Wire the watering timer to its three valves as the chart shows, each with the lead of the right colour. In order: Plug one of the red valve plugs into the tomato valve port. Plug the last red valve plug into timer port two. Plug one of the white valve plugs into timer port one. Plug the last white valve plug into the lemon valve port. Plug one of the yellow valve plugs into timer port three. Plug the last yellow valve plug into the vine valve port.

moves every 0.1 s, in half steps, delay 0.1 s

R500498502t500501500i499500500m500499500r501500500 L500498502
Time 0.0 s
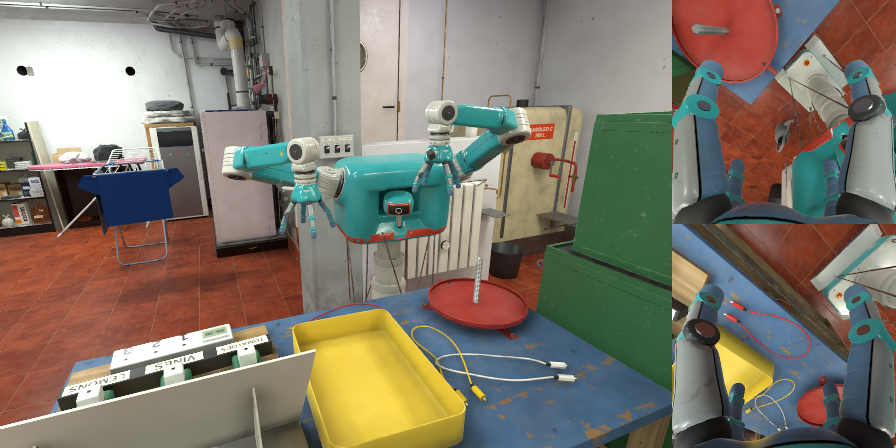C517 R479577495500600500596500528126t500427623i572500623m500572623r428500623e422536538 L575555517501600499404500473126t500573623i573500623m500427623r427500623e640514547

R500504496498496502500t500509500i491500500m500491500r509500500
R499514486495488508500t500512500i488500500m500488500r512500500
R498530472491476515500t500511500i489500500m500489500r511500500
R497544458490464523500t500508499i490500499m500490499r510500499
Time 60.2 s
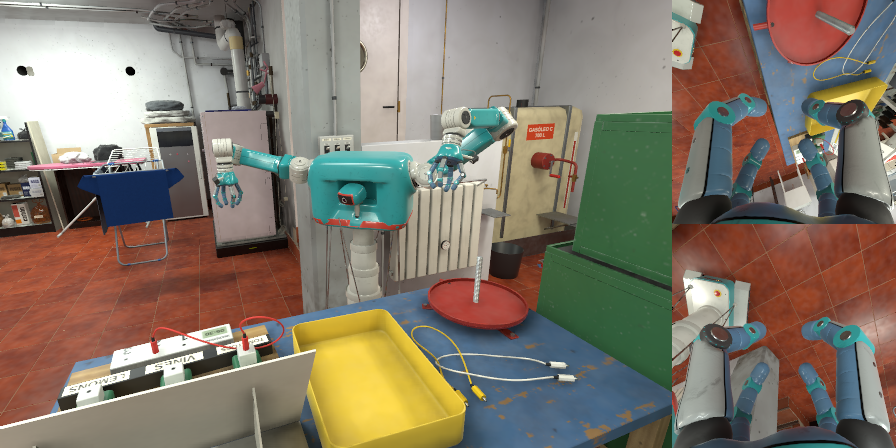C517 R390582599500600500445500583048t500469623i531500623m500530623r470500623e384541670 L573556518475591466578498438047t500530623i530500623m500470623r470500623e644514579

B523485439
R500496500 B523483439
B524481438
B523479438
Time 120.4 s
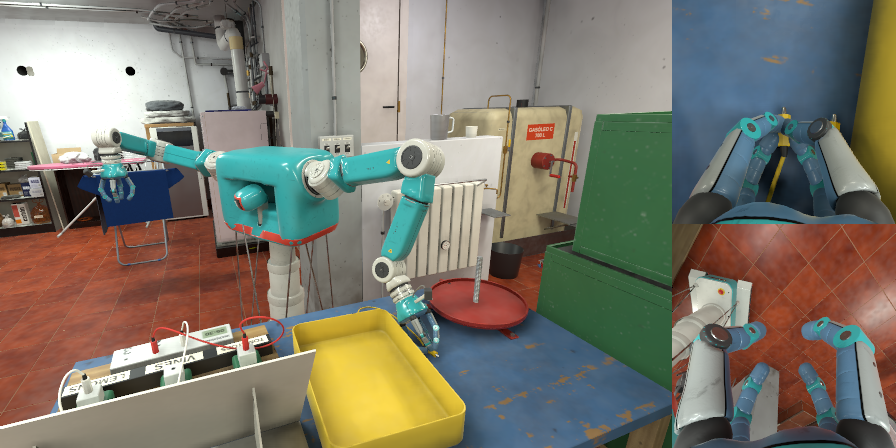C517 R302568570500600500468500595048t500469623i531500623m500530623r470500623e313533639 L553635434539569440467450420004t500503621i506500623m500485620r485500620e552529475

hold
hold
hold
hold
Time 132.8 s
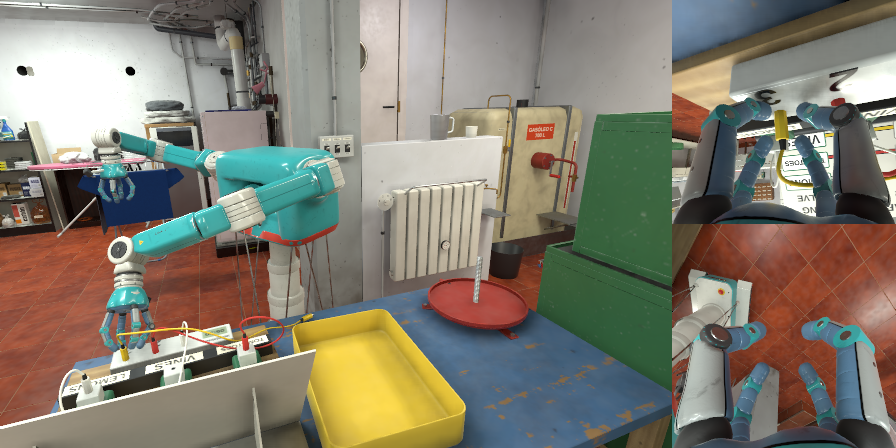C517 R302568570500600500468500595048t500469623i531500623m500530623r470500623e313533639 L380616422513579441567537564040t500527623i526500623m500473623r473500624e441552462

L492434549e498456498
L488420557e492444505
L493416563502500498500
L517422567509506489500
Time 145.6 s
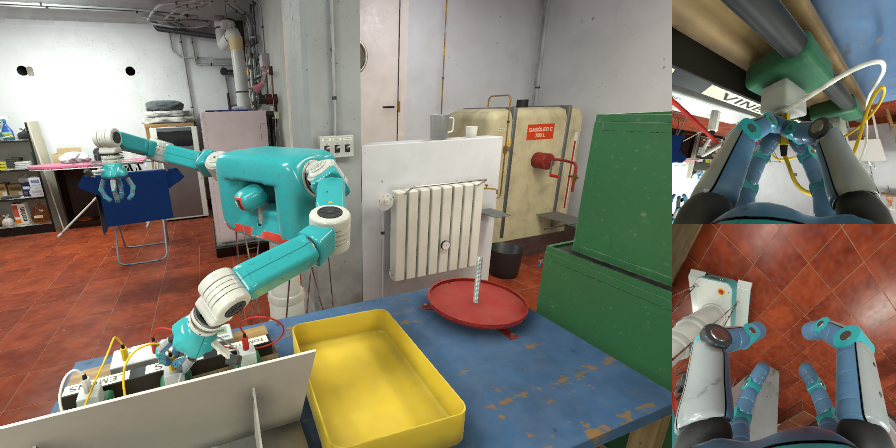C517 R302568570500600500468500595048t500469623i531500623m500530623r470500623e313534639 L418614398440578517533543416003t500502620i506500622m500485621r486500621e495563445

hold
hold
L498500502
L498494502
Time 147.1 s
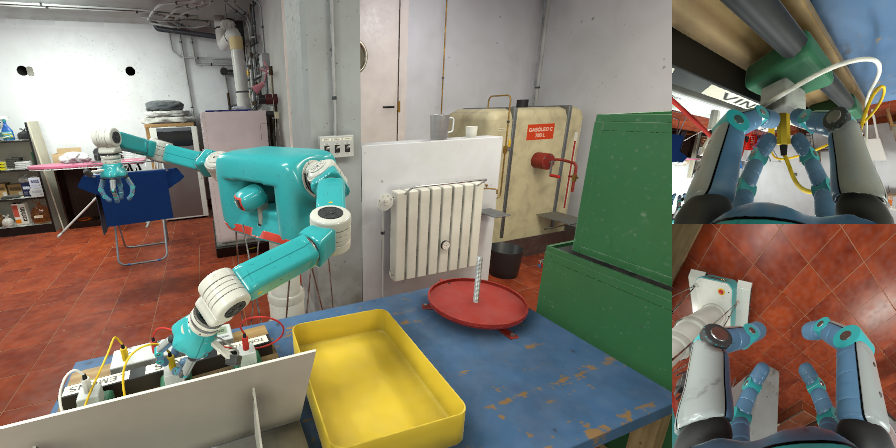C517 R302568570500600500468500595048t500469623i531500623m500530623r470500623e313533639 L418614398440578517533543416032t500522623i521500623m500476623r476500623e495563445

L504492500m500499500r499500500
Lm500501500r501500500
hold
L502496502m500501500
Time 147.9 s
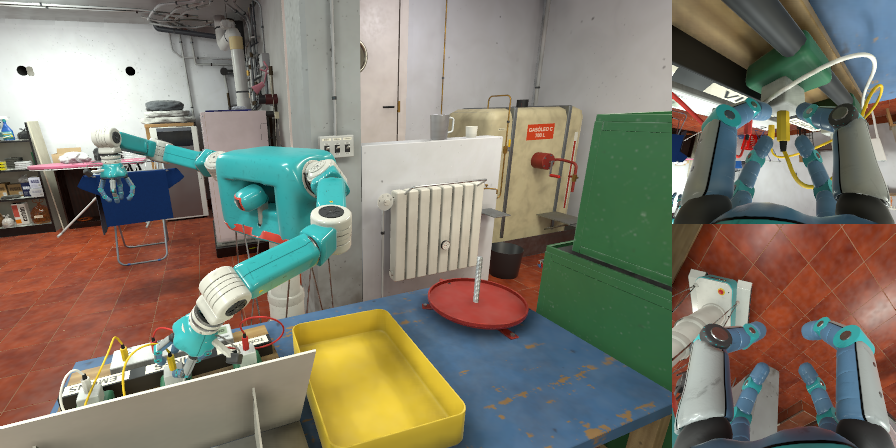C517 R302568570500600500468500595048t500469623i531500623m500530623r470500623e313533639 L420612398440579517533543416047t500531624i530500623m500470623r470500624e496562445

L535450491e532468500
L549434488i507500500
L559422486
L561414484
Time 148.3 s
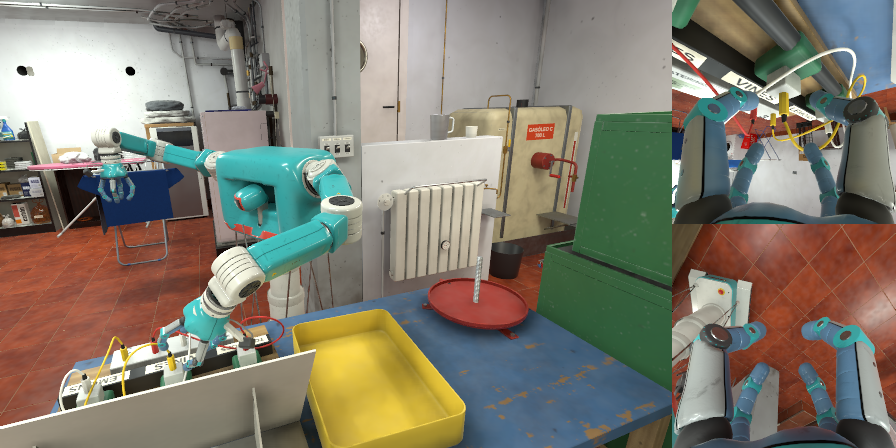C517 R302568570500600500468500595048t500469623i531500623m500530623r470500623e313533639 L431597395440578517534543416066t500540624i539500623m500461623r461500624e504554445

L553404486
L539396489
L520396495
L502408502e494454498
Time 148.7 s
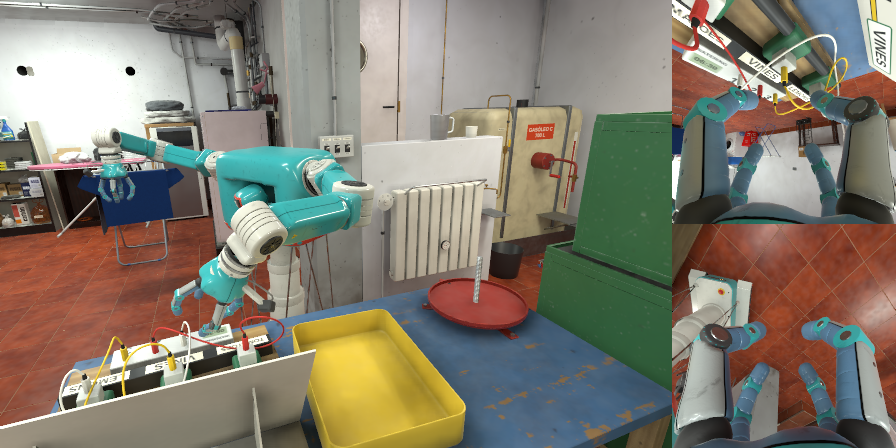C517 R302568570500600500468500595048t500469623i531500623m500530623r470500623e313533639 L438578393440578517533543416066t500540624i539500623m500460623r460500624e507545445

L494432504
L494454504
L496478502
L498490500498500500500
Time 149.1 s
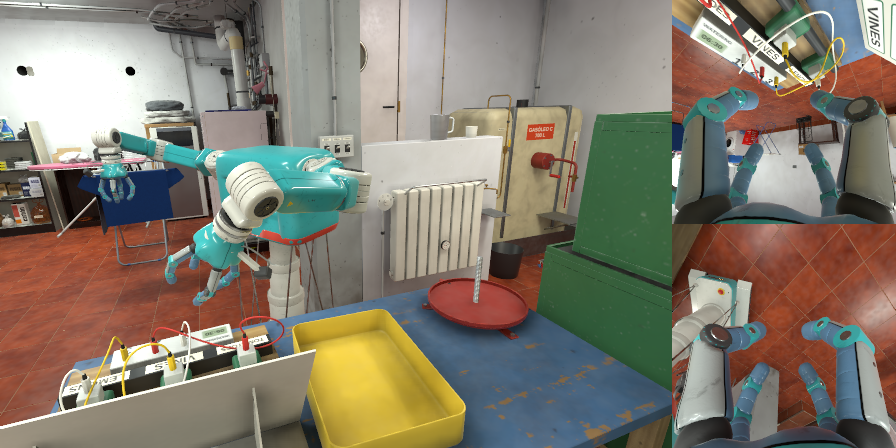C517 R302569570500600500468500595048t500469623i531500623m500530623r470500623e313533639 L436567393440578517534543416066t500540624i539500623m500460623r460500624e506539445

hold
hold
hold
hold
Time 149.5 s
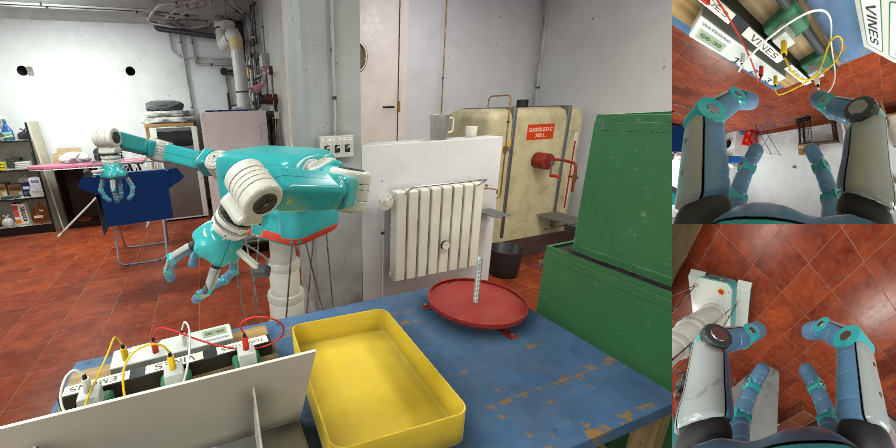C517 R302568570500600500468500595048t500469623i531500623m500530623r470500623e313533639 L436567393440579516534543416066t500540624i539500623m500460623r460500624e506539445

hold
hold
hold
hold
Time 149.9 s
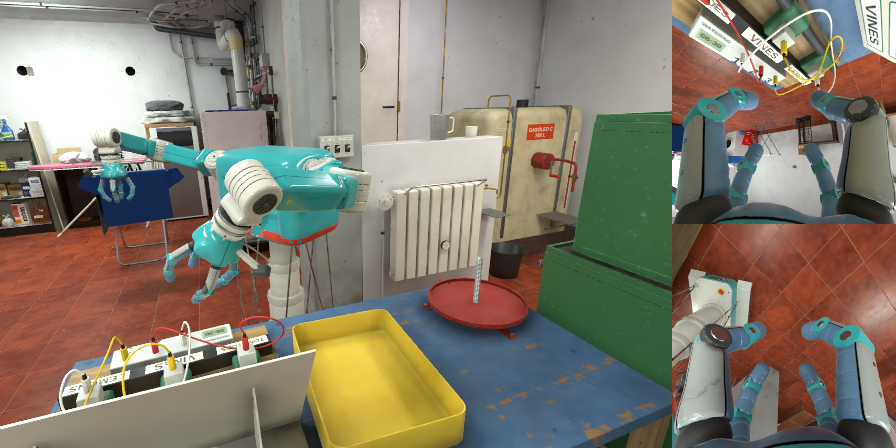C517 R302568570500600500468500595048t500469623i531500623m500530623r470500623e313533639 L436567393440579516534543416066t500540624i539500623m500460623r460500624e506539445

hold
hold
hold
hold
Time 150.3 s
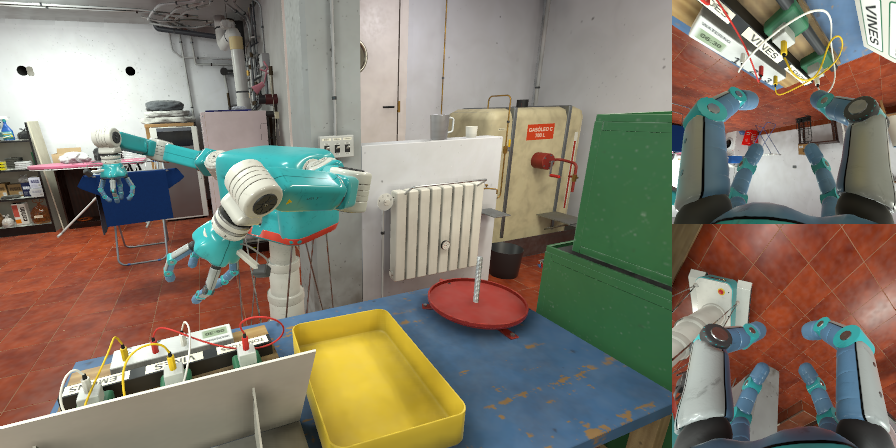C517 R302568570500600500468500595048t500469623i531500623m500530623r470500623e313533639 L436567393440579516534543416066t500540624i539500623m500460623r460500624e506539445

done
